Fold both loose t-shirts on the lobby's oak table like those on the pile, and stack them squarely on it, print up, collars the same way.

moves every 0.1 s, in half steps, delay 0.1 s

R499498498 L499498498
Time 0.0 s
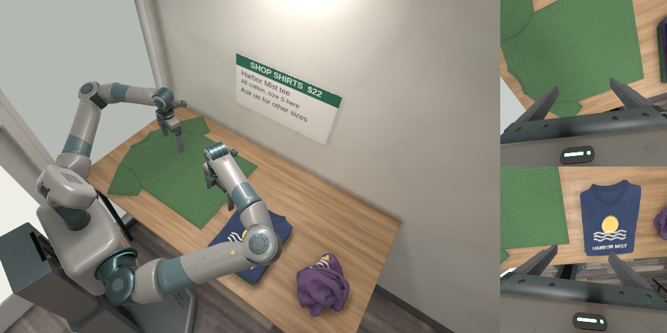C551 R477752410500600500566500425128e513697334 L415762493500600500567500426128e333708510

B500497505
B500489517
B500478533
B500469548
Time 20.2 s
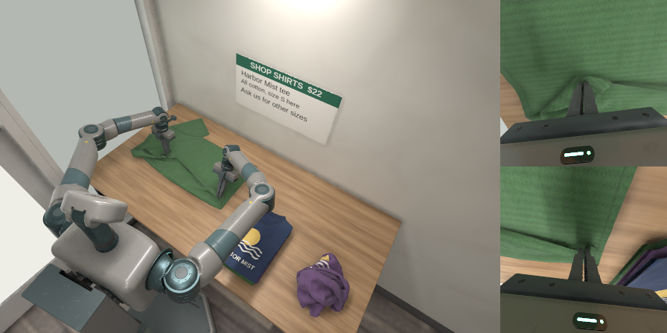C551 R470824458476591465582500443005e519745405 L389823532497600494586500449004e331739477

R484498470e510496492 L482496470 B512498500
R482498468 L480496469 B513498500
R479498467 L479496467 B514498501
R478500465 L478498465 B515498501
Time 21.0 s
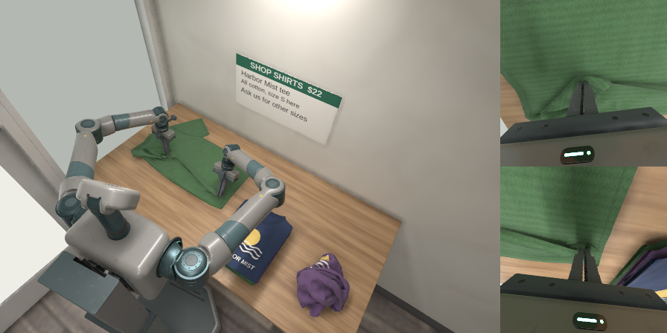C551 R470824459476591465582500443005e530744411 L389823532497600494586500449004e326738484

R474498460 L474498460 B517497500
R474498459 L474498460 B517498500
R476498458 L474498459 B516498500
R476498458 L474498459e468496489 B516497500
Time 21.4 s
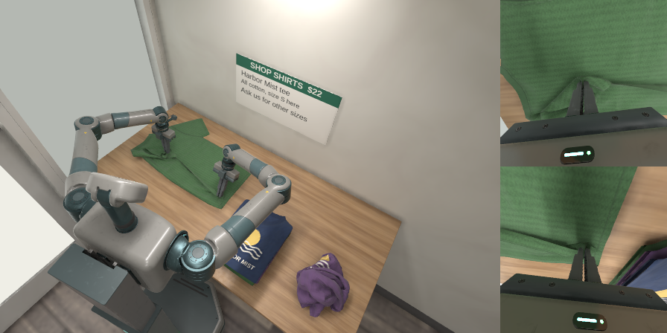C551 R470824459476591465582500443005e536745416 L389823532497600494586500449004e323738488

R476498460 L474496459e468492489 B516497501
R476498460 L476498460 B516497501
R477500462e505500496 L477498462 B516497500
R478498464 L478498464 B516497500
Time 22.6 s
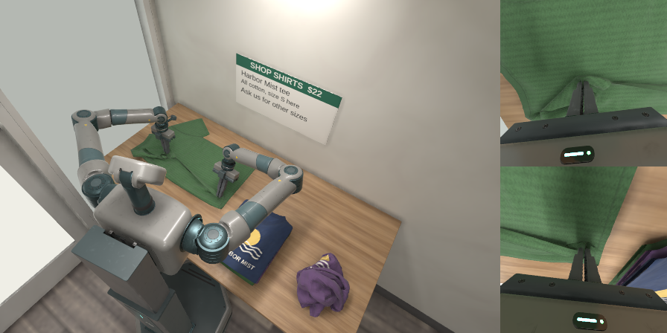C551 R470824459476591465582500443005e550745428 L389823532497600494586500449004e318736497

R490498480 L489496483 B506499501
R492498484 L491498486 B505499501
R495498487 L493498488 B504499500
R496498491
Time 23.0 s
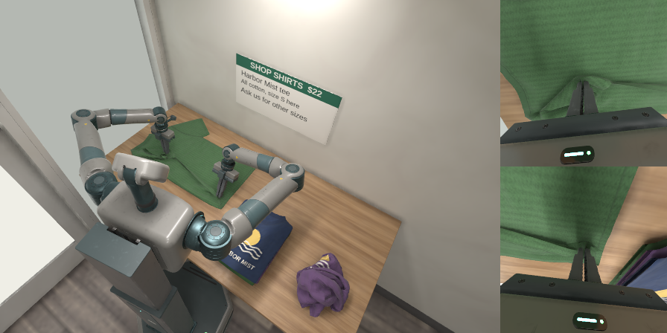C551 R469824458476591465582500443005e551745431 L389823531497600494586500449004e317736498

hold
hold
hold
hold
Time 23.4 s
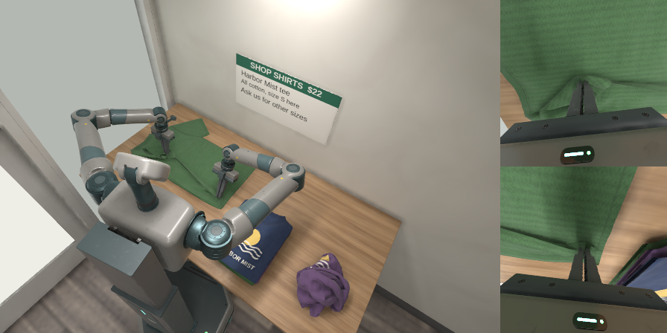C551 R470824458476591465582500443005e552745431 L389823531497600494586500449004e317736498

L501498497
hold
hold
R497492493497500503500 L494486489497500503500
R495486487493500505500 L486474480493498505500
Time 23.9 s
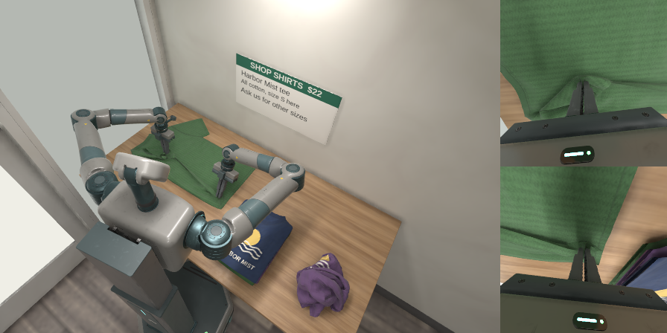C551 R469824458476591465582500443005e552745431 L389823531497600494586500449004e317736498

R490474478488500509500 L473454463486496509500
R484466468485500510500 L462438446481494512500
R479460461480500514500 L451428433475494514500
R475458456477500517500 L445426422471492515500
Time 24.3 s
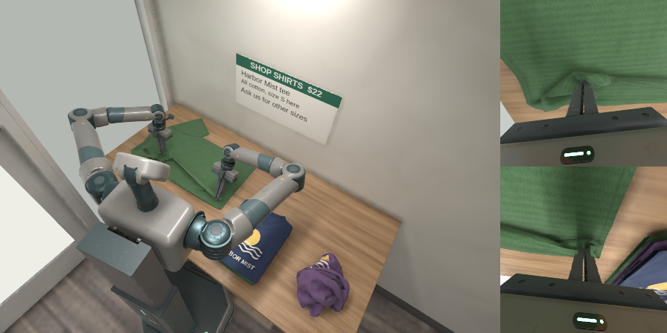C551 R467820455472587460582500443005e552745431 L384816525492599487587500451004e315734497

R474464454477500517500 L444434421473492514500
R474472454478500517500 L445446422476494515500
R474482454480500514500 L446462426479494512500e474486482
R474490454482500513500 L449476427481496512500
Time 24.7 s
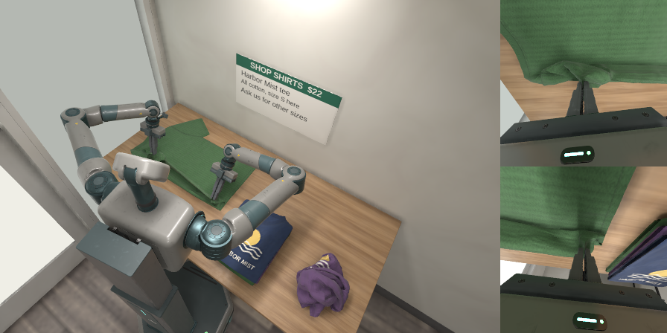C551 R463815448464579449582500443005e553748430 L376806513486595473589500454004e310731494

R472494453481500512500 L447486428484496508500
R471496451483500511500e497526497 L448490425486496508500
R471498451483500511500e495526498 L448494425488496507500
R471498451485500512500 L449494427488498507500
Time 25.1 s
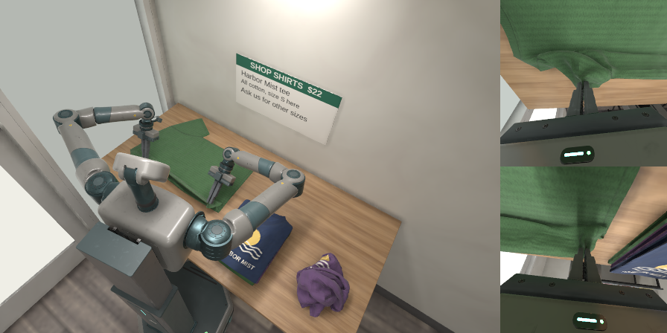C551 R459814441460571442582500443005e552752429 L367804502483592464590500456004e304730490

R472500455487500511500 L454496434489498506500
R476498458488500509500 L461496442491498504500
R482498468491500505500 L470496454
R486498475493500505500 L478496465494498502500
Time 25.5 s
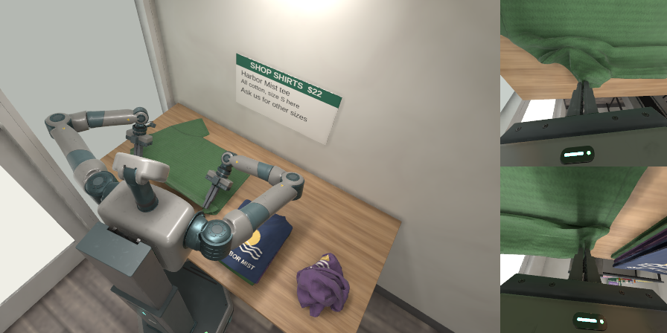C551 R455814435456565438582500443005e552756428 L361804493481589460590500457004e298731484

hold
L494496489499500503500
hold
hold
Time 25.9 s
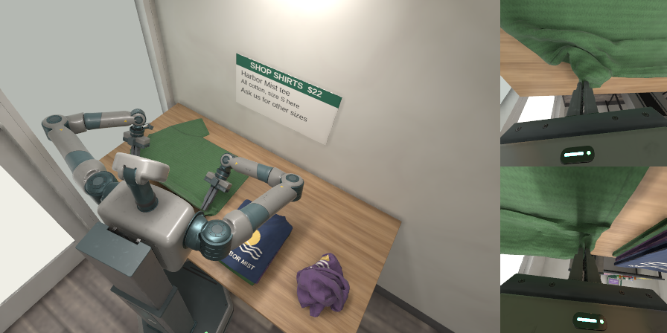C551 R453814432455562436582500443005e552758427 L358804489480588457591500458004e295732482

hold
hold
L501498497
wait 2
R500500494 L498498494
R498498490 L494496489
R494496485 L488492481
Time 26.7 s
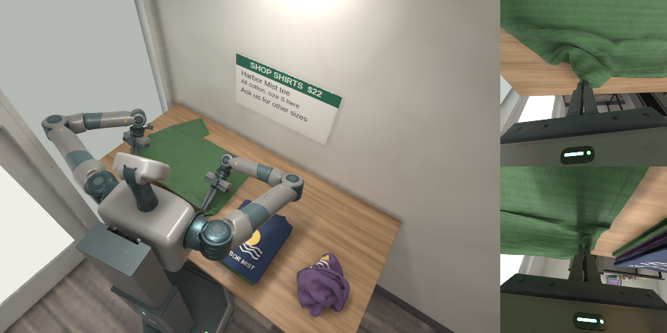C551 R453814432455562436582500443005e552758427 L358804489480588458591500458004e295732482

R490494480 L483488472498500501500
R488494475 L479484467
R486492473 L478484464496500501500
R488492473 L479482467496500501500
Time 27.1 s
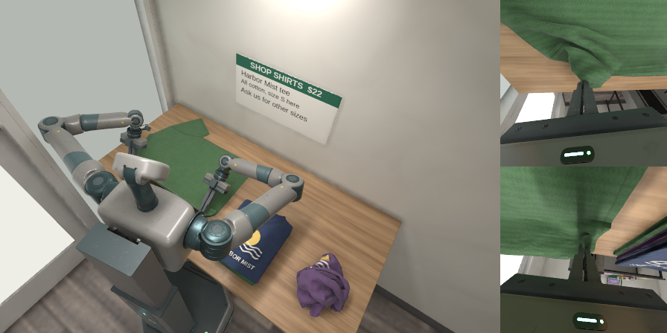C551 R451814429455562436582500443005e552759427 L355802485480588457591500458004e292732479

R490492478 L483484472495500504500
R494492485 L489486483495500504500
R500492496498500501500 L498488494495500504500
R506492504497500503500 L507490506493500503500
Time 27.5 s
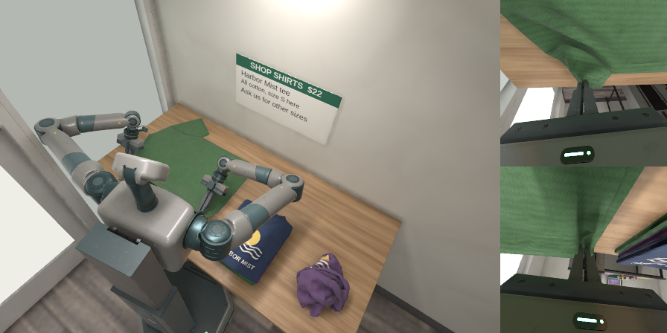C551 R449813426455562436582500443005e552759427 L352800481479587455591500458004e290732477

R511492511493500505500e497500503 L515490516493500503500
R515492516491500505500 L520490525491500505500
R519492521490498508500 L525490533491500505500e549492546
R520492525488498509500 L530490540489500506500e555490550
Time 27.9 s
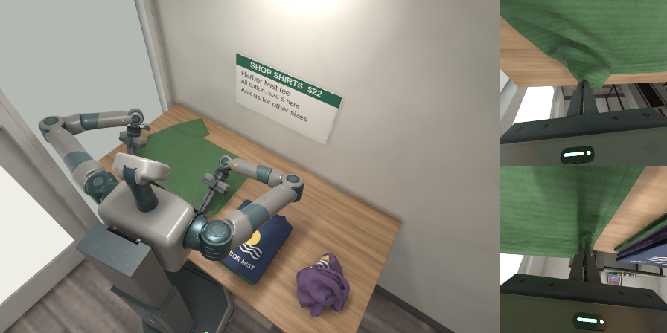C551 R451811428453558434582500442005e553759427 L355799484477584451591500458004e293732480

R523494526486500509500 L533492543489500506500
R523494528486500509500 L534494545489500506500
R524494529486500509500 L535494547491500505500
R523494528488500509500 L535494547491500505500
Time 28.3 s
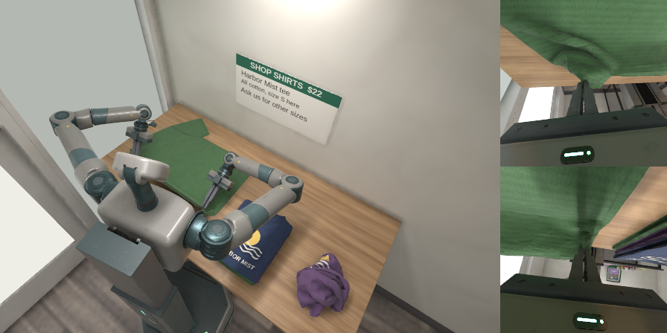C551 R454811433450551430582500442005e552761427 L360798491475580445591500458004e301730488

R520496525488500509500 L534494545493500505500e560492541
R519498523490500508500 L533500543493500503500e565486542
R519502523491500505500 L533506543494500502500e561484537
R520506525491498505500 L533516543495500504500e565492537
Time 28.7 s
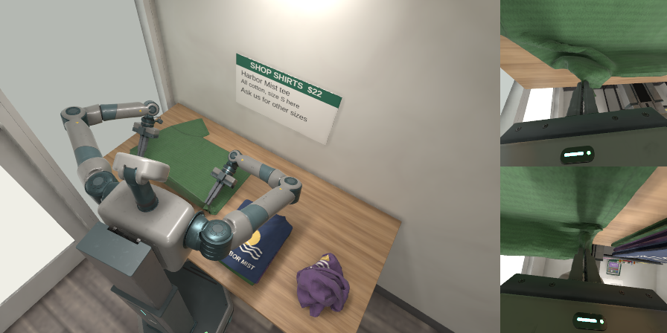C551 R457810438448544427582500442005e551763427 L365798499473577441591500458004e310730494

R520510525491498505500 L535528547495500504500
R520516525492498507500 L535540549495502504500
R520518525492500507500 L538550550495500504500
R521522522491500505500e478518510 L537556548
